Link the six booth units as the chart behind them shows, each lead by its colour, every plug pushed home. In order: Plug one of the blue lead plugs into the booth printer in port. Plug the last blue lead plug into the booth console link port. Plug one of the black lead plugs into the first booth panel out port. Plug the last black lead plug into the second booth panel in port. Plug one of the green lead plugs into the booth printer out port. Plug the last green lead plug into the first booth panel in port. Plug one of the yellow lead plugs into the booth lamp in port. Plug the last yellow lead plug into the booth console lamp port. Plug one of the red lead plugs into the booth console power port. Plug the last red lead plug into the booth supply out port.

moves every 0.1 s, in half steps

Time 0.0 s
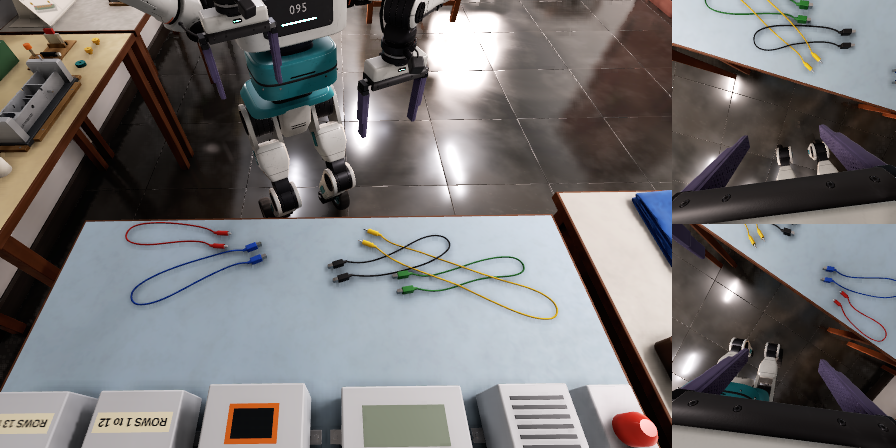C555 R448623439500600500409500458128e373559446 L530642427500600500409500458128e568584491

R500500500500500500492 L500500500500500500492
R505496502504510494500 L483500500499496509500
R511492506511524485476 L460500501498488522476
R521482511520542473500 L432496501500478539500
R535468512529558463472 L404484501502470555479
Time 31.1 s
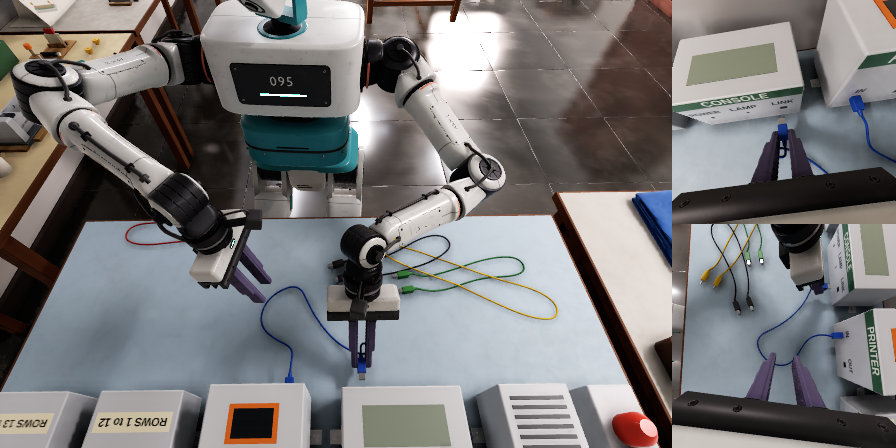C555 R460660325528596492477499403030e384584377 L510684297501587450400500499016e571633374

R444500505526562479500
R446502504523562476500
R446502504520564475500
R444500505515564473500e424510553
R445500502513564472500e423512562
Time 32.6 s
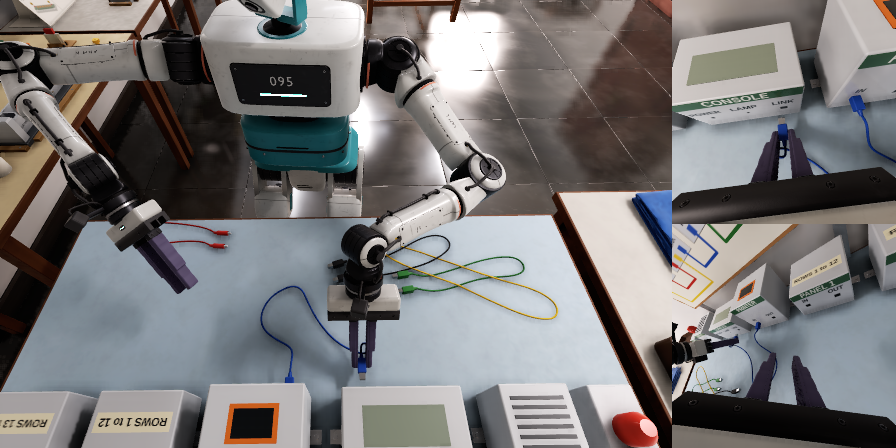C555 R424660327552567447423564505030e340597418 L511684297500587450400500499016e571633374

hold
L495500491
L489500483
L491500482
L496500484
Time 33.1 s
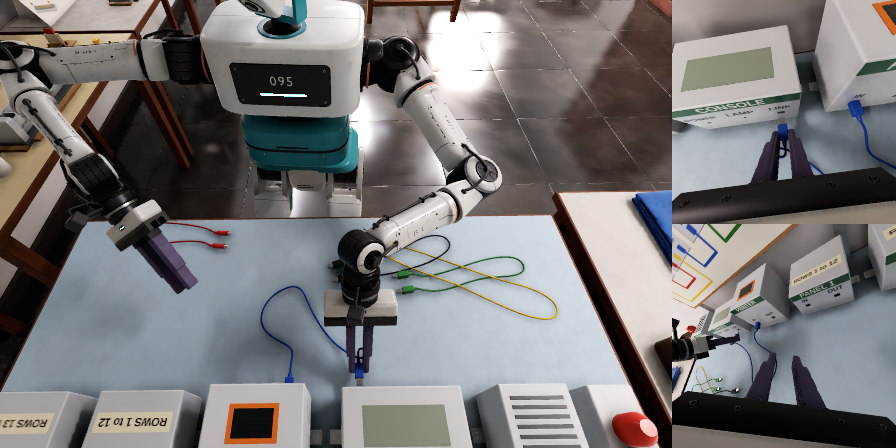C555 R423660327552567447423564505030e340597418 L509684294500587451400500499016e568633373

L497500486
L499500486
L501500485
L500498483
L499500477
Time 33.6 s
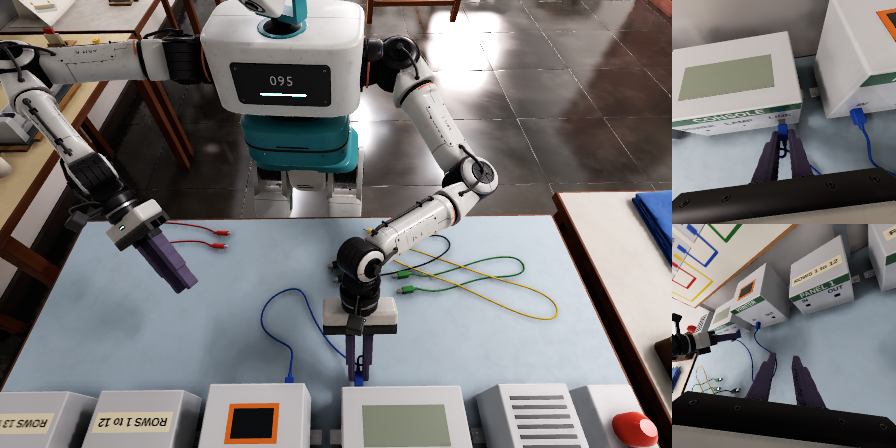C555 R424660328552567447423564505030e341597418 L509684290501587451400500499016e566632371

L500500472
hold
L501500485
hold
hold
L500500496
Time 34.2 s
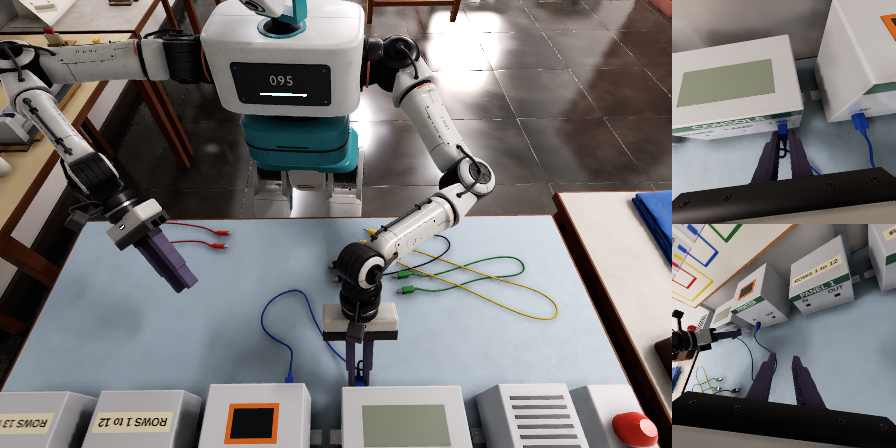C555 R424660328552567447423564505030e341597418 L509684288501587451400500499016e564632370

L500500504
hold
L500500504
hold
hold
L500500504500502500514
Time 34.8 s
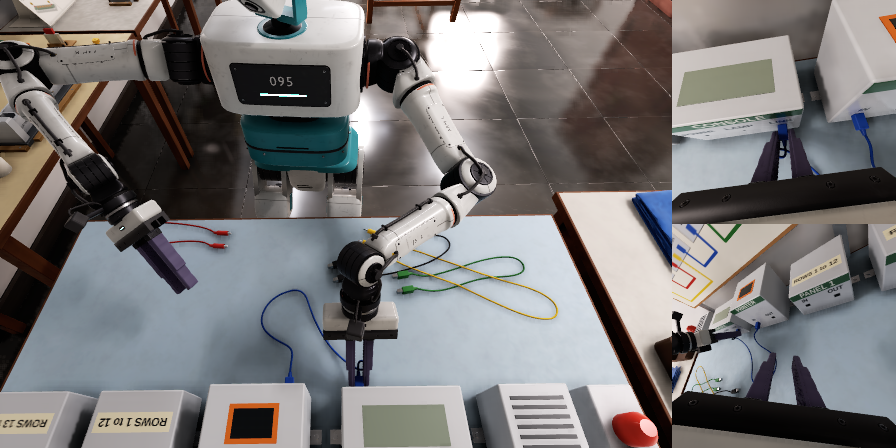C555 R423660327552567447423564505030e340597418 L509684288500587450400500499016e565633371

hold
L500500504500500500500
hold
hold
hold
L499490509
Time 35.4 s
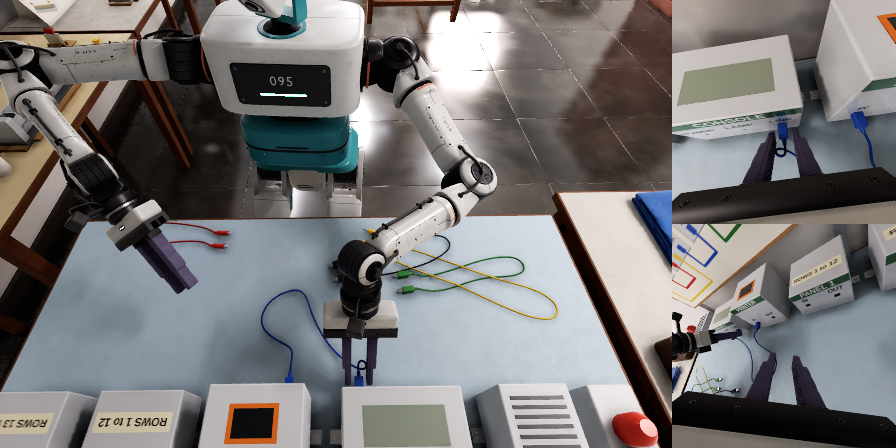C555 R423660327552567447423564505030e341597418 L509684289500586450400500500030e566633371

L499470520
L497452537504508499500
R500500500500502500500 L494446560510524498500
L490458573516540498500
R500500500 L487482576524552495500e530476510
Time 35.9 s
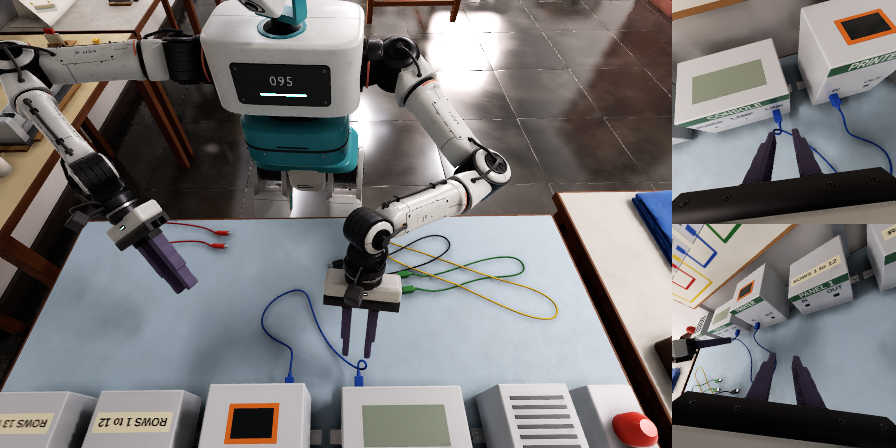C555 R424660328552567446423564506030e341597418 L507673302493590456401501517030e572628373

L484498575525558492500
L483502573524560491500
L485502572523560489500
L485502570522560485500
L483502573521560481500
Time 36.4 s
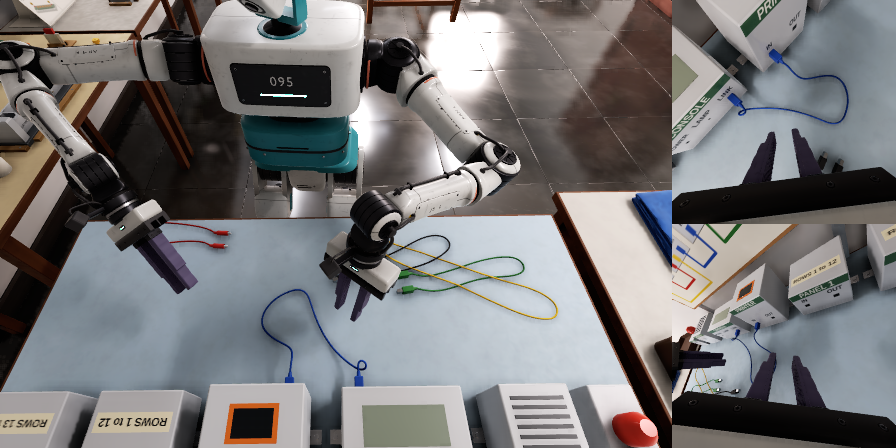C555 R423660327552567446423564506030e341597418 L503673322486598484427501568030e574625373

L485502572518558480500
L486510574514556480500
L486524579512552480500
L487536572508536486500
L490542551504516494500
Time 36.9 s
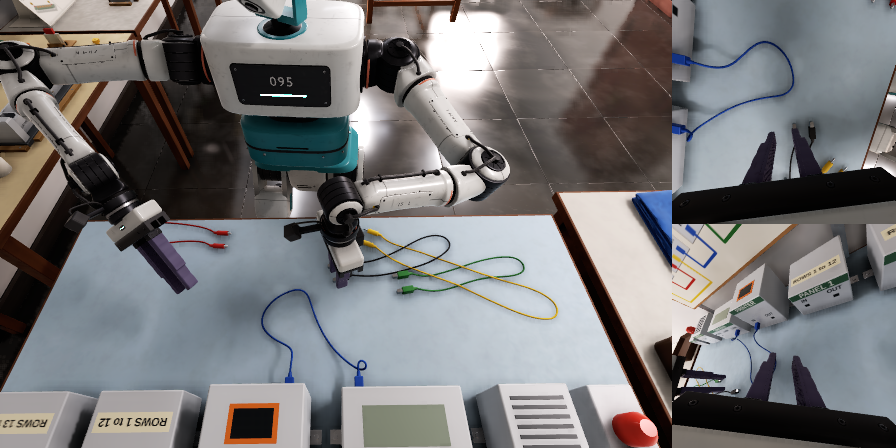C555 R423661327552567446423564506030e341597418 L499678343499600499468501595030e568625370

L495532530
L498514511
hold
L500500500
hold
L500512500500500500495
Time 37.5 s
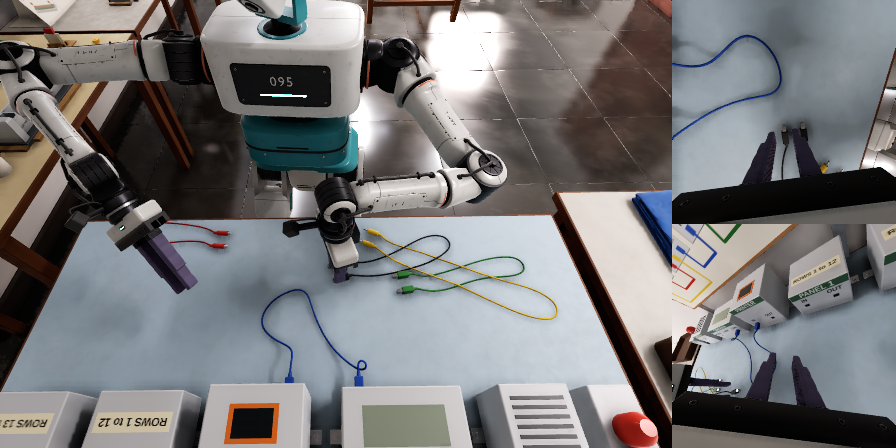C555 R423661327552567446423564506030e341597418 L498682347500600500469500595030e568628371

L498532501e501508504
L498542501e502512506
L501542502e503518507
L501532502e502514506
L500518500
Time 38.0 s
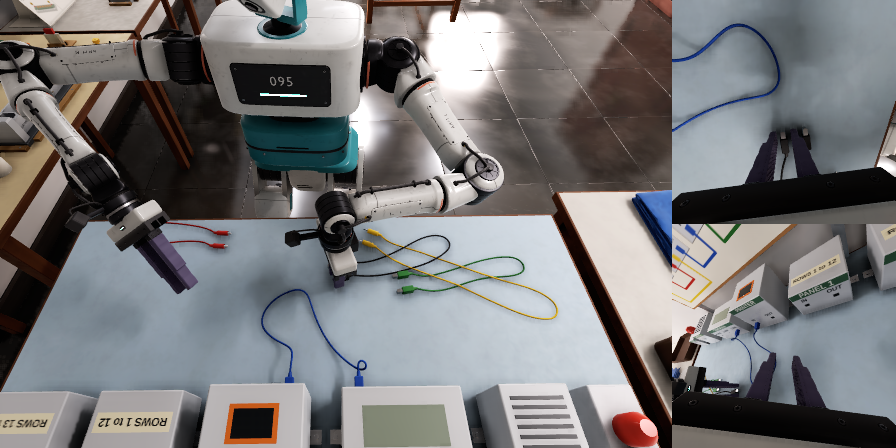C555 R423661327552567446423564506030e341597418 L498692347500600500469500595025e569631372

L500508500
hold
hold
L499500498500500500475
hold
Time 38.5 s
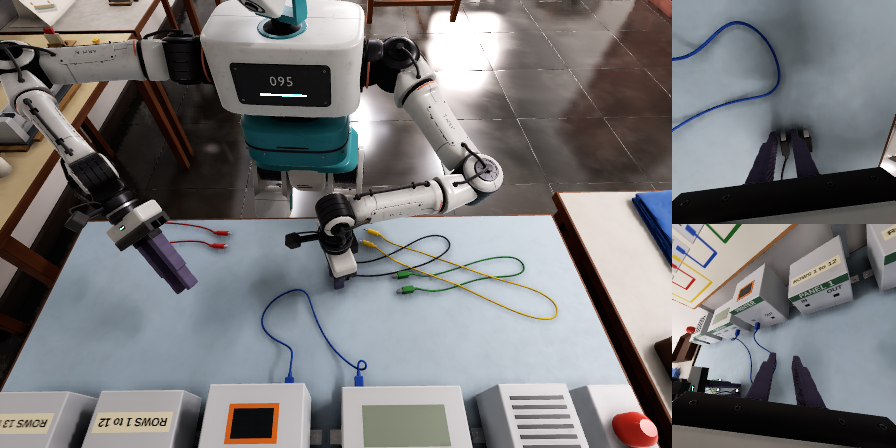C555 R423661327552567446423564506030e341597418 L498693347500600500469500595025e569631372

hold
hold
hold
hold
hold
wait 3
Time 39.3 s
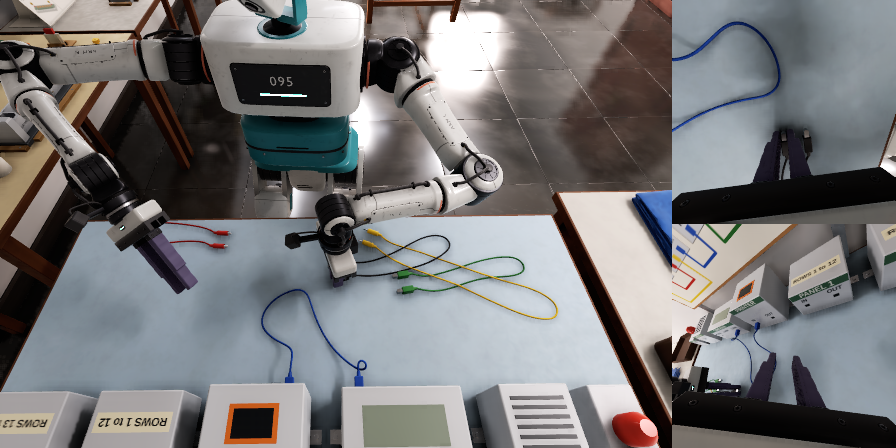C555 R423661327552567446423564506030e341597418 L498693347500600500469500595013e568631372

L500476500
L497450499501498502500
L477434492508488503500
L450432483517476506500
L423450472525464510500
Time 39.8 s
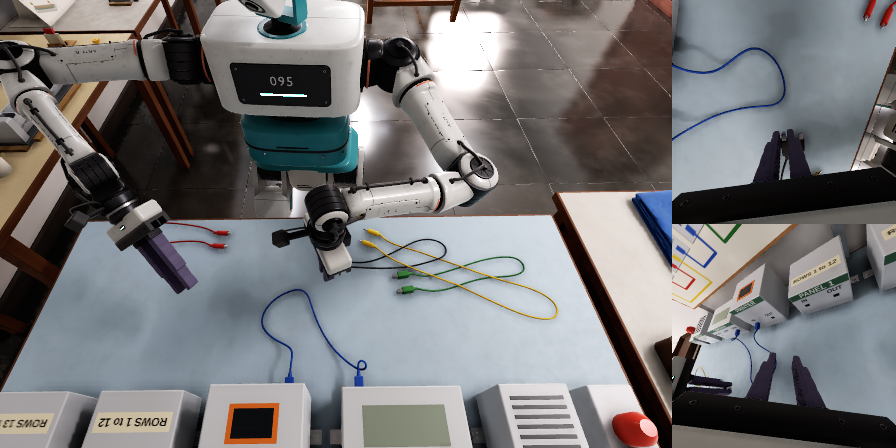C555 R423661327551567446423564506030e341597418 L490678344496600509457490590013e563627368

L404470462527456515500
L393480458528452521500
L389482457527448526500
L389482457524448529500e441504491
L390482455521448531500
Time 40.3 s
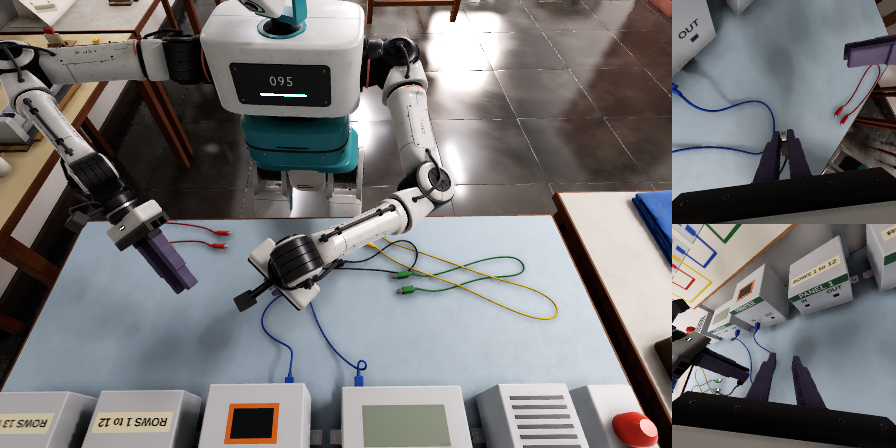C555 R423660327551567446423564506030e341597418 L461672332465590527428456554013e541627362

R500500500 L390480455519448533500
L388482456516448535500
L389482453512448536500
L396482455507450536500
L417484464503458531500
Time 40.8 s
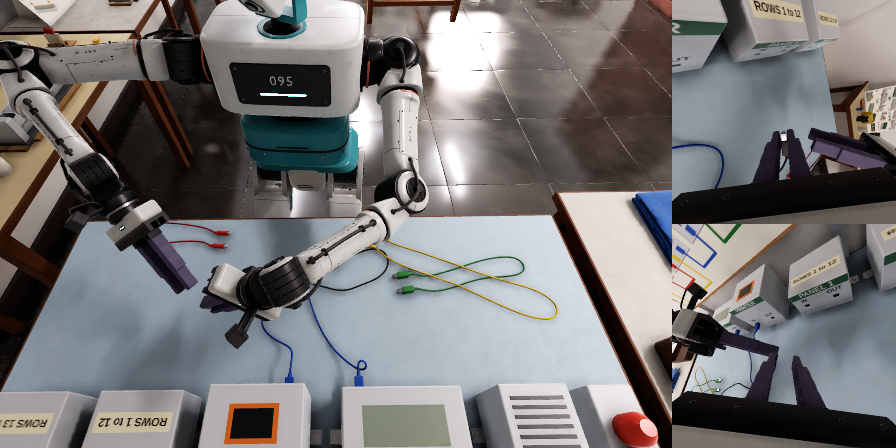C555 R423661327551567446423564506030e341597418 L431667321430570513431429512013e531633364

L440486474502470523500
L468492484501484513500
hold
L501500497498498501500
hold
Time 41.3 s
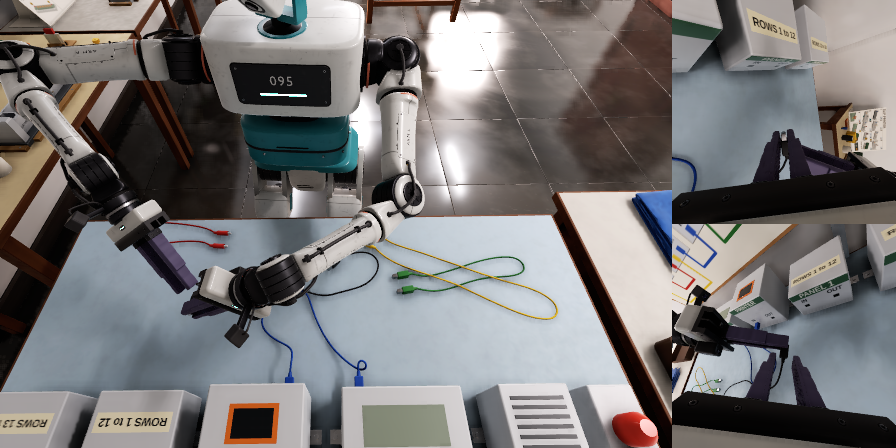C555 R423660327552567446423564506030e341597418 L425665318423564505436423504013e530637365

hold
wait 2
R508510493497498499500
R517518483
R517520483498500501500
R514516486498500501500
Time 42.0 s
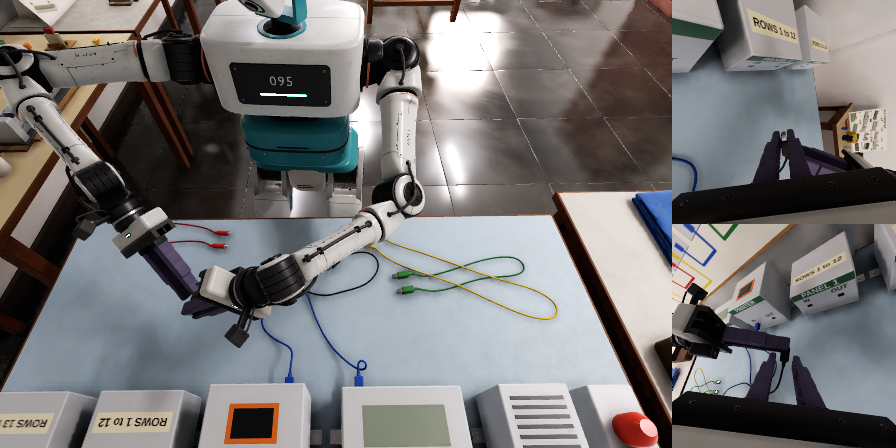C555 R426664325552566446423564504030e342597414 L426665318424564505436423505013e530637365

R509512490
R506506493
R503502497
hold
hold
R498500501500500500470
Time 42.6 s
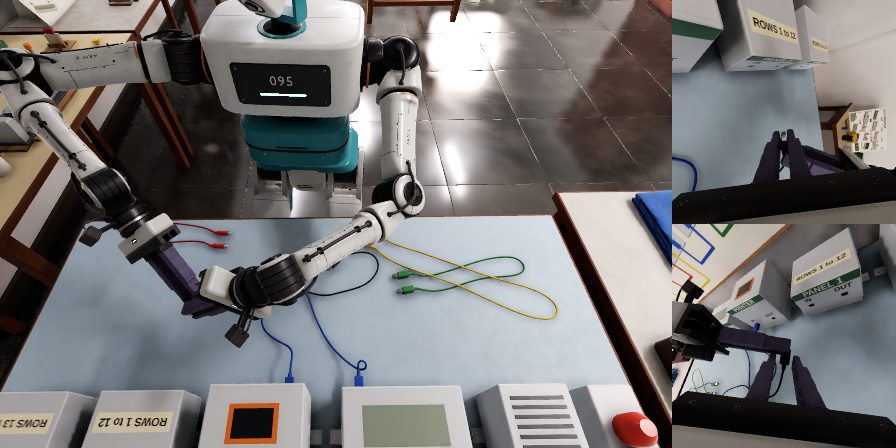C555 R428665323552566446423564504030e343597411 L426665318424564505436423505013e530637365

hold
R500500500
hold
hold
hold
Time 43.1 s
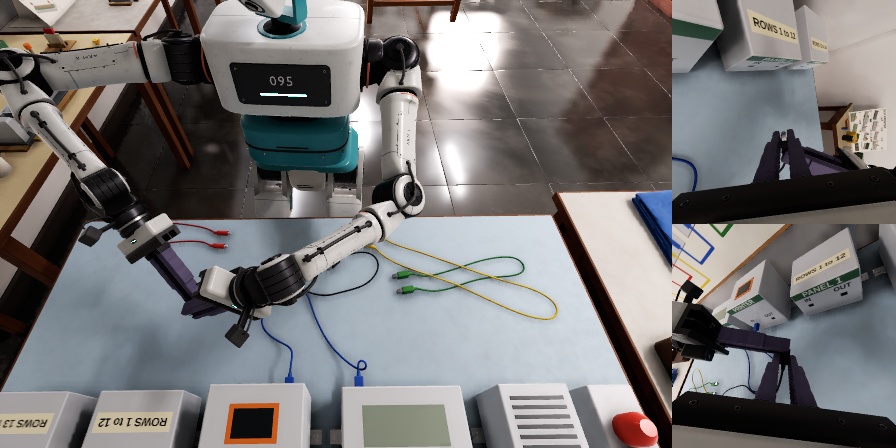C555 R428665323552566446423564504016e343597411 L426665318424564505436423505013e530637365

hold
hold
L498500501500500500517
hold
hold
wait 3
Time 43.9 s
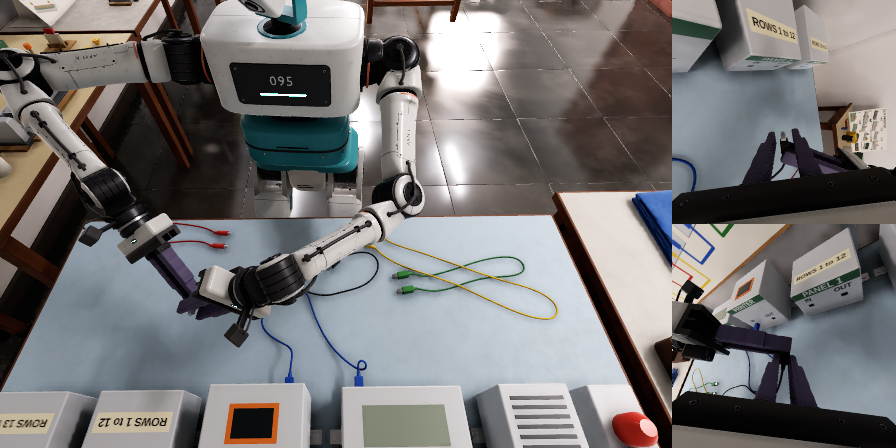C555 R428665323552566446423564504016e343597411 L425665318424564505436423505030e530637365

L513492499e513492495
L533476498
L560472511498508490500
L590486533497522475500
R489504494501500508500 L606504553494532462500
